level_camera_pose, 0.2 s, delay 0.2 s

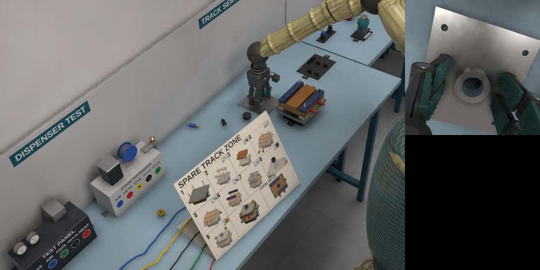R 87 1415 1603, 0 100 -1, -65 0 -76, 61. Base. Camera 1440, -8 70 71, 99 11 0
R522854651500600499435500424061 B500500500

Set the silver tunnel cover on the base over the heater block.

R522854651500600499435500424021
